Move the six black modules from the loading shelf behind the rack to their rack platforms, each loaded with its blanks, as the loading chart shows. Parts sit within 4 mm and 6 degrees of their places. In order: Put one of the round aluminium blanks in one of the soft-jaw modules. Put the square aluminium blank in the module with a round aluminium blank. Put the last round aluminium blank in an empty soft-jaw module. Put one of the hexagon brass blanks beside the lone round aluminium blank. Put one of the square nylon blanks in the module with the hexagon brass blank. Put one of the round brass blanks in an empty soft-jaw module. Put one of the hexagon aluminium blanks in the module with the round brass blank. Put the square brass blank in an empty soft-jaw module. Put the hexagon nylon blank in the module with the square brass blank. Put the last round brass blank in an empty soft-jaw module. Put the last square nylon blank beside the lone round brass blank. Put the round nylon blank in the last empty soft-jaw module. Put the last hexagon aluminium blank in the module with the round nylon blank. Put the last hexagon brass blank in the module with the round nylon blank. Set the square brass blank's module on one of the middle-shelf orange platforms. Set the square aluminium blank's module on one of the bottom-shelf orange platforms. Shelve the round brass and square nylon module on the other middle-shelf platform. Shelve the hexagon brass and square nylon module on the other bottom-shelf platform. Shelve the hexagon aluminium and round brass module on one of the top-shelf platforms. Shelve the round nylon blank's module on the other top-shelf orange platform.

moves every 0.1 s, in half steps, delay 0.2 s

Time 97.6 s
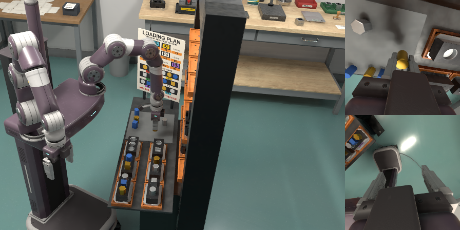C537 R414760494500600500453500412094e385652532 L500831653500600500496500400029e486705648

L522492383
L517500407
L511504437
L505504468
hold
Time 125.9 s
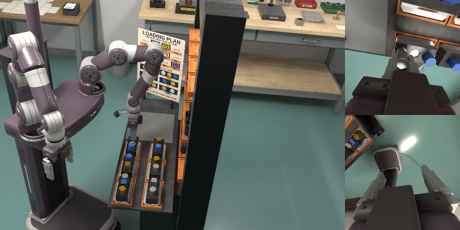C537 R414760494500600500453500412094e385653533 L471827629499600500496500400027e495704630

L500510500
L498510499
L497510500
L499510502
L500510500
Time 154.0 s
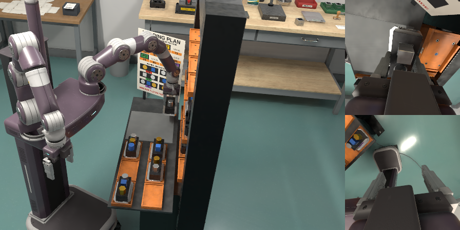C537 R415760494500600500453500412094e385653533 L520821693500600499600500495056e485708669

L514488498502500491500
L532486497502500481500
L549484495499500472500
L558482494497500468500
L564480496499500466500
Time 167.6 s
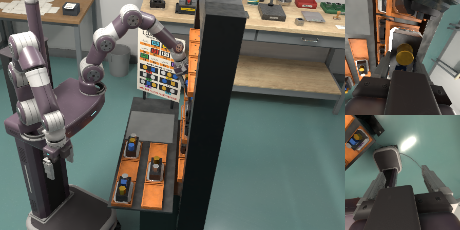C537 R415760494500600500453500412094e385653533 L543759653542591498591458496056e466664639

L493496499500502500505
L494504498
L498510499
L501518498
L507524498
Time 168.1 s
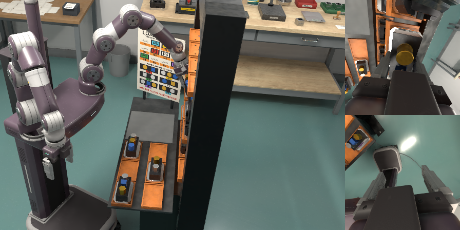C537 R414760494500600500453500412094e385653533 L544759653542591498591458496056e467664639

L510528497
L510530497499500502505
L507528498500500500505
L501518498500500503505
L501512498500500500505
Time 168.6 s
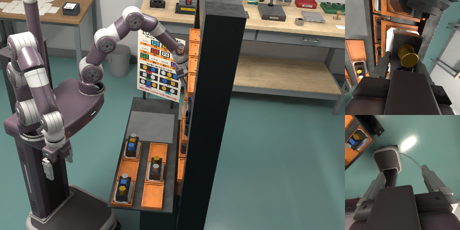C537 R414760494500600500453500412094e385653533 L547762653541591498591459495061e470667639

L498506499498500499505
L498508499497500498515
L498506499498500499509
L497498498
L491486498500500500505
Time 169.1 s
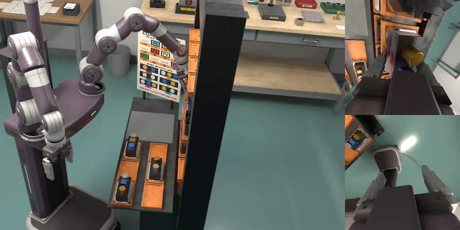C537 R414760494500600500453500412094e385653533 L547764653541591498591459495070e471668639

L486474499498500499513
L479458501
L473448502
L480462500
hold
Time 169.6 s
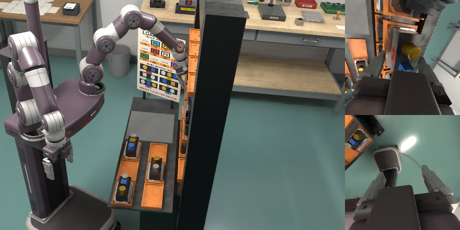C537 R414760494500600500453500412094e385653533 L544756653541591497591459496083e465663638

hold
hold
hold
L497498500
hold
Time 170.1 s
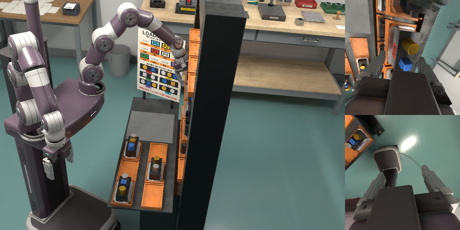C537 R414760494500600500453500412094e385653533 L543754653541591497591459496083e464662638

L499498502
hold
hold
hold
L474494500502500507500
L448490502502500514500
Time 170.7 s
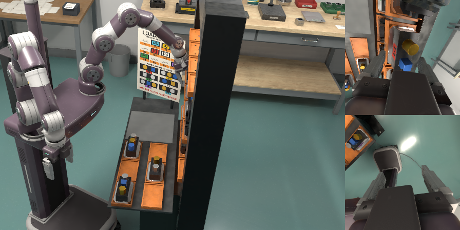C537 R414760494500600500453500412094e385653533 L543754653541591497591459496083e464662638

L416484503501500521500
L393482501502502530500
L380490485505514532500
L380504465508530532496
L406524442513550525500
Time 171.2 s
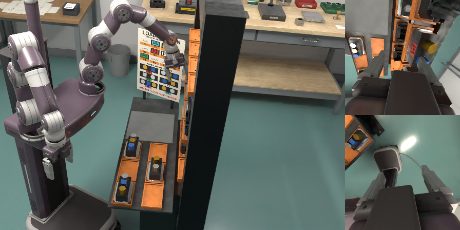C537 R414760494500600500453500412094e385653533 L521751653522597499597478491083e453656636

L435540421515564519496
Re500502500 L452548412510572513500e508496471
L457550408505574509500
L460552408501574508500
L460552408501574508500
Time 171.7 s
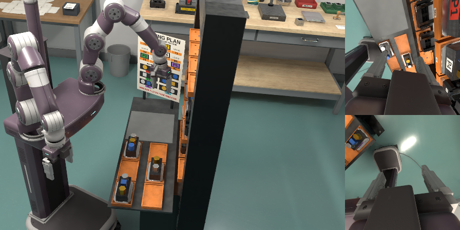C537 R414760494500600500453500412094e385653533 L503761633508600502579495438075e451654628

L460550408501574508500
L460550408499574507503
L462550409499574507500
L460550411499574504500
L460550411498574503496
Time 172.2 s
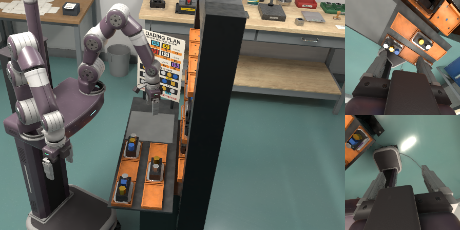C537 R414760494500600500453500412094e385653533 L493775609501600501523501403078e457658617

L462552409499574502500
L462552409499574502500
L462550409497574500500
L462550409497574500500
L462552409497574500500
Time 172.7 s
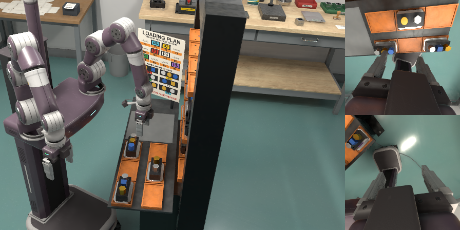C537 R414760494500600500453500412094e385653533 L484789586500600502457501410074e461667600

L462552409499574502500
L462550409499574502500
L460550408496574502500
L462552409496574502500
L462556412497572500500
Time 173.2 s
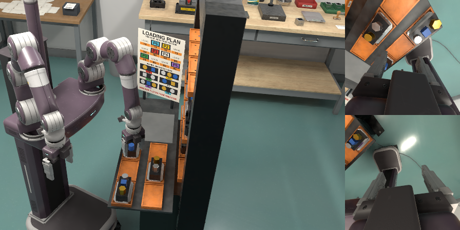C537 R414760494500600500453500412094e385653533 L474803562500600502410500456074e460679579

L466562420497566500500
Re500502500 L475578445497546500500e495572441
L485588471497526500500
L494578488
L498556499
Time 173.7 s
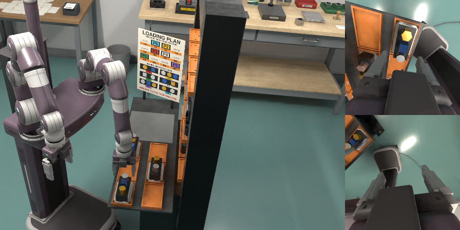C537 R414760494500600500453500412094e385653533 L467819546500600502400500502074e457693565

L499528502
L498508503
hold
hold
hold
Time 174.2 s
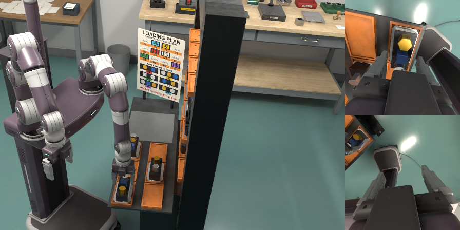C537 R414760494500600500453500412094e384653533 L467829545500600501400500505074e458704561

hold
L500498503
hold
L500498503
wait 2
L502518501
L502538501
L499546502
L499540502
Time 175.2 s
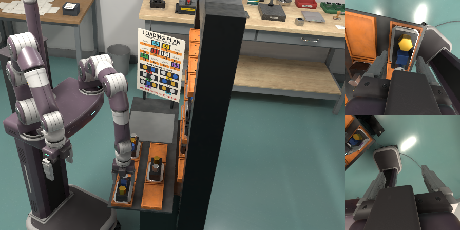C537 R414760494500600500453500412094e385653533 L467831545500600501400500505074e458706561

L499524502
L499510502
L499500502
L499498504498500499460
L500496503498500499460
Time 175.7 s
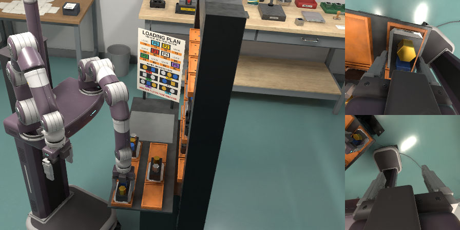C537 R414760494500600500453500412094e384653533 L467840545500600501400500505074e459714559

L499498502500500500460
L500498500500500500490
L500494500500500500490
L499478502500500500490
L499454502
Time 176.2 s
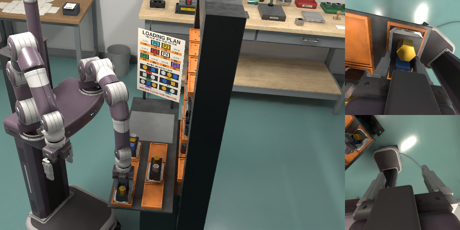C537 R414760494500600500453500412094e384653533 L467840545500600501400500505056e459714559

L500422500
L502398501
L508394506
L518408516
L542438538
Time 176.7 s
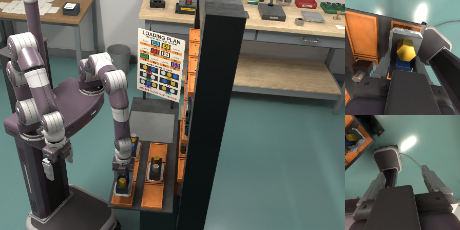C537 R414760494500600501453501412094e384653533 L468821546500600501400500505056e457697564

L568466556
L588484576
L600488583
L602490587
L603490585
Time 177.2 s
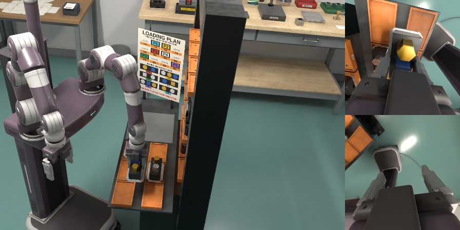C537 R415760494500600501453501412094e384653533 L486814561499600501400499505056e470690577

L600490573
L597494555
L577496532
L553496513
L526494502
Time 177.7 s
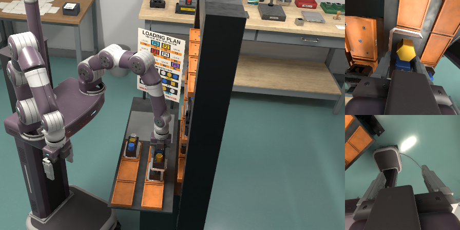C537 R415760494500600500453500412094e384653533 L511815577499600501400499505056e484694592

hold
hold
hold
hold
hold
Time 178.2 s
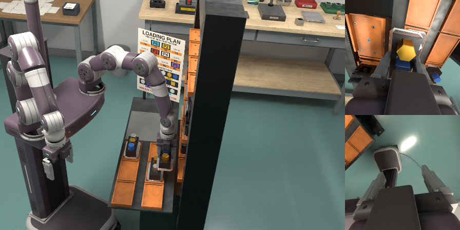C537 R414760494500600500453500412094e384653533 L515815577500600500400500505056e485696592

hold
L498488499
hold
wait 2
Re495510506 L513494500499500492500
L531496499498500483500
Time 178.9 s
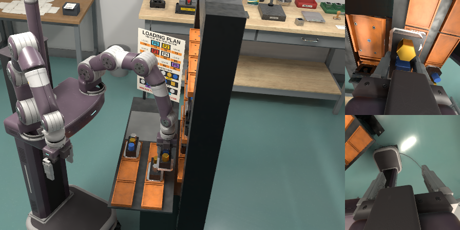C537 R414760494500600500453500412094e384653533 L515815577500600500400500505056e485696592

L548496500498500473500
L560494498497500468500
L564496496497500465500
L563494494497500465500
L553490493496500469500
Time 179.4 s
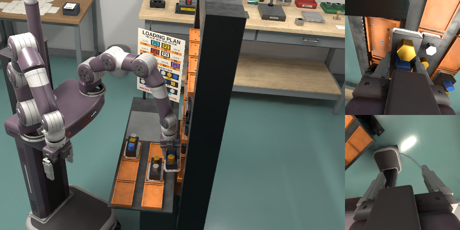C537 R415760494500600500453500412094e384654534 L526817577520598500402520505056e485700593

L544490496498500473500
L531496499498500483500
L521504499
L508508499
L498510499
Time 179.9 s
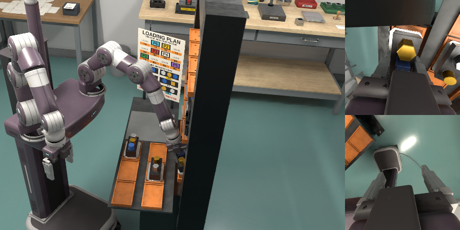C537 R414760494500600500453500412094e384654534 L539820576540592498408540504056e481709595

L492504501
L492494501
hold
L496490499
hold
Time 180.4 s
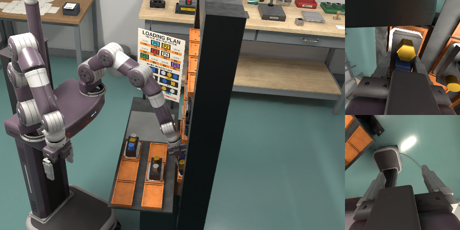C537 R414760494500600500453500412094e384654534 L539823576540592498409540504056e481712595

hold
hold
L496496502500500497505
L497502500
L500508500500500500500
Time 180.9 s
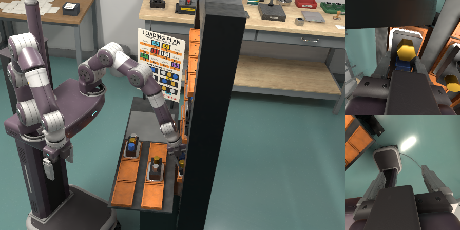C537 R414760494500600500453500412094e384654534 L539823576541591498409541504056e480713595

L506516499
L510522500
L507524501500500500505
L506524502
L503522502502500501505
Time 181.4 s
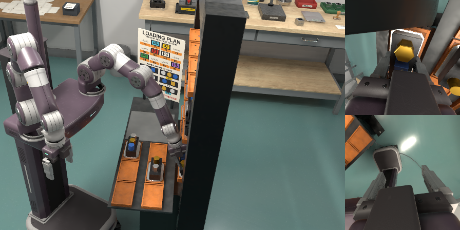C537 R414760494500600500453500412094e384654534 L542825576541591498409542504059e482715595

L503516502
L500508503500500500505
L500504503
L503508502500500497515
L502506501500500497510
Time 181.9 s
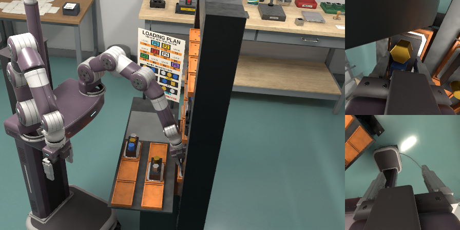C537 R414760494500600500453500412094e384654534 L543826576540592498408540504061e484716594

L498498503
L493486502
L488474503500500500513
L480456502
L475448503
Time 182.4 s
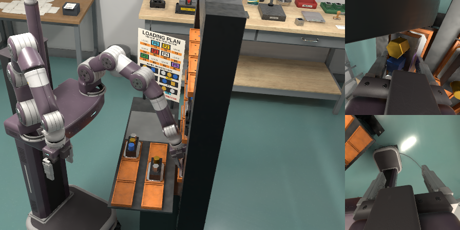C537 R414760494500600500453500412094e384654534 L542825576541591498409541504073e483714595

L482464501
L492488501
hold
hold
hold
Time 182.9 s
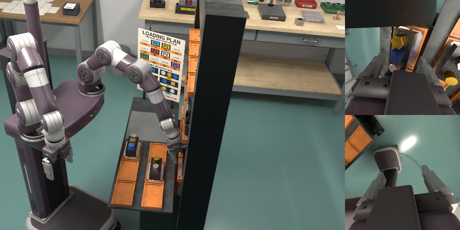C537 R414760494500600500453500412094e384654534 L539818576541591498409541504084e480708595

hold
hold
hold
L474494500501500508500
L446490504501502521500
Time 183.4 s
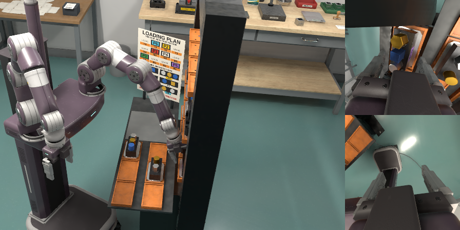C537 R414760494500600500453500412094e384654534 L539818576540591498409541504084e480707595

L414484506501502534500
L389482510502500542500
L376490513503500545500
L381508516502500542495
L414538519501500528500
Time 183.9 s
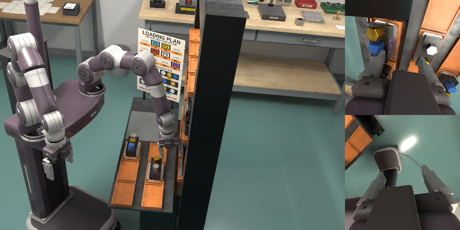C537 R414760494500600500453500412094e384654534 L516814578513599500401513505084e484693592

L450566522499500514495
L478568518
L490552510
L495526504500500500500
L496508502
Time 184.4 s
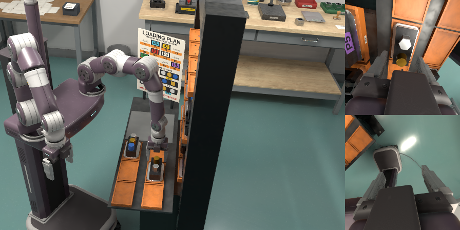C537 R415760494500600500453500412094e384654534 L504828582499600500400499505074e488703591

hold
hold
L500518500
L500538500
L499544502
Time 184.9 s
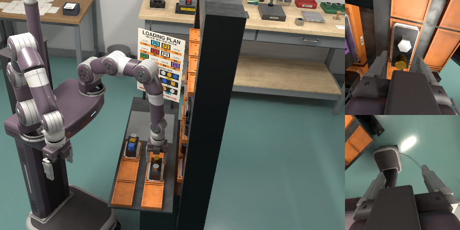C537 R414760494500600500453500412094e384654534 L504829582500600500400499505074e488704590

L499538502
L499524502
L499510502
L500500500
L500498500500500500460
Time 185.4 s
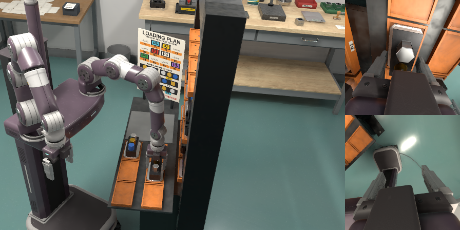C537 R414760494500600500453500412094e384654534 L504839582499600500400499505074e490713589

L500496500500500500460
L497498500500500500460
L499498502498500499490
L499494502498500499490
L499478502500500500490
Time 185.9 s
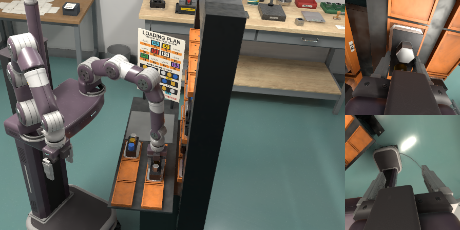C537 R414760494500600500453500412094e384654534 L504839582499600501400499505056e490713589

L499454502
L501418508
L498386522
L500376546
L500380568
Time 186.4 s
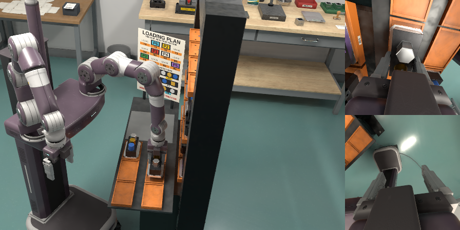C537 R415760494500600500453500412094e384654534 L504825584499600500400499505056e487700593

L499388583
L501388587
L501386587501500498500
L499386586
L499386586500500497500
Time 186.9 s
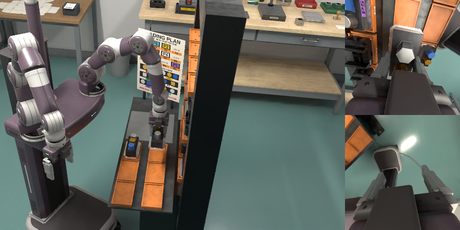C537 R415760494500600500453500412094e384654534 L504796605499600500400499505056e477674611

L502386585501498493500
L506388586501498488500
L511388584502500484500
L513386584500500480500
L512388583498500476500
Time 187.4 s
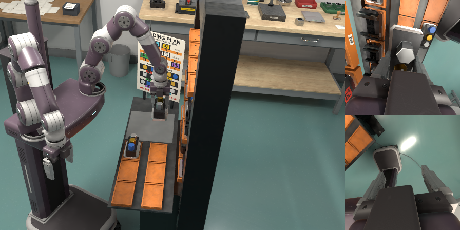C537 R414760494500600500453500412094e384654534 L505772625505600500400505505056e462660624

L512388583498500476500
L512388583500500477500
L513394578502500478500
L510404569502498478500
L509424550501498483500
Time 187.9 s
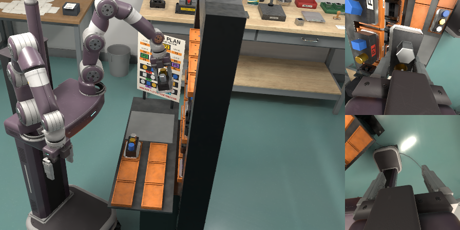C537 R414760494500600500453500412094e384654534 L509745647524597498403524505056e441651631

L505446532501500488500
L502468517
hold
hold
hold
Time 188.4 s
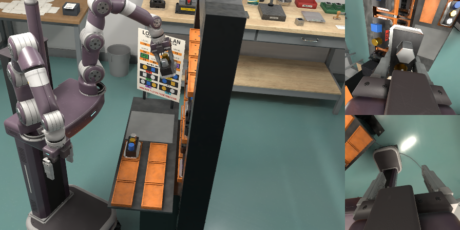C537 R414760494500600500453500412094e384654534 L511733657533594498406533505056e434649631

L497488498500500497500
hold
R497496498 L496486499
R497488498e500488500 L496478499e494488498
R497476498e501474498 L496466499e496474499
R496464499e501462498 L494454498e496460499
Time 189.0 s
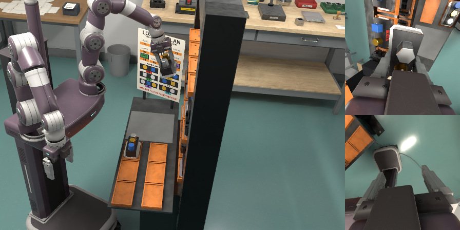C537 R415760494500600500453500412094e384654534 L511732657533594498406533505056e434648631

R496452499e499456502 L494442498e494454498
R496444499e495452506 L496432499e492454497
R497448498e498454503 L496438499e494456498
R498454499e499458502 L496444499e494456498
R498456499e500458500 L497448498e497456498
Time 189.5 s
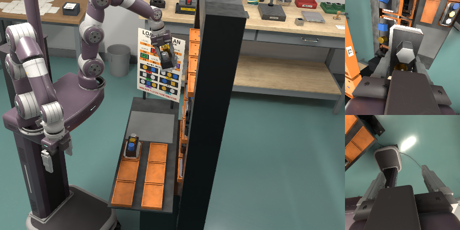C537 R414748494500600500453500412094e383642535 L511720657533594498406533505056e433637631

R496456499e500456500 L497446498e497456498
R496458499e500456500 L497448498e497456498
R497458498e501458498 L496446499e496456499
R497458498e501458498 L494448498e496456499
R496458499e500456500 L494448498e496456499
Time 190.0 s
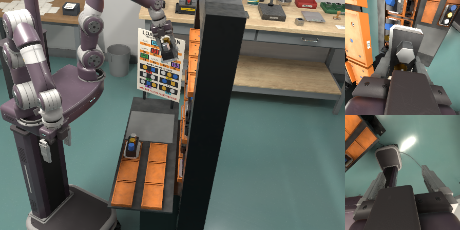C537 R415736494500600500453500412094e383631535 L511708657533594498406533505056e433626631

R496458499e500456500 L497448498e497456498
R497458498e501456498 L496448499e497456498
R497458498e501458498 L494450498e497456498
R497462498e502458497 L494452498e498456499
R496472499e505464494 L497462498e500460500
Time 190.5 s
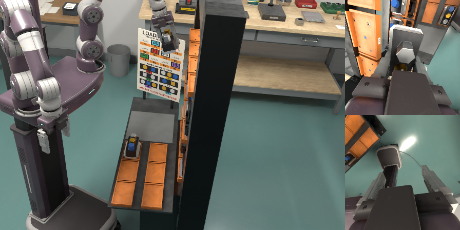C537 R415725494500600500453500412094e383619535 L511697657533594498406533505056e433614631

R496486499e504480495 L494476498
L494488498
R497498498
hold
hold
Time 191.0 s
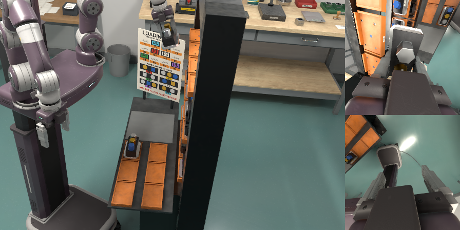C537 R414721494500600500453500412094e384614534 L511693657533594498406533505056e434609631

L514486495500500497500
L536484495498500496500
L564484496498500493500
L585484495499500492500
L595484492500500490500
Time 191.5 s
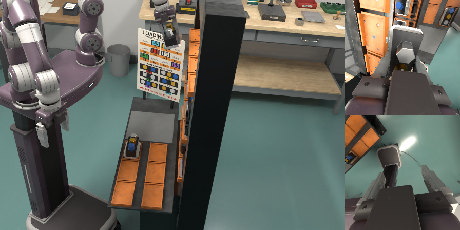C537 R414720494500600500453500412094e384614534 L517692656534594497406534505056e440610633

L595482492500500490500
L576482493
L555484495501500493500
L532492497
L517500498
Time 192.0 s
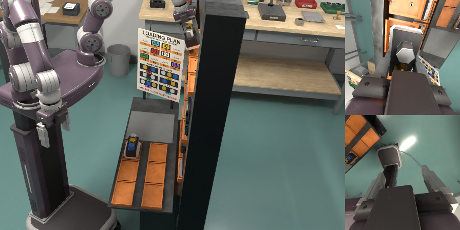C537 R415720494500600500453500412094e384614534 L541691655539592497408539505056e455616636

L504506498
L494510498
L487504497
L486494499
hold
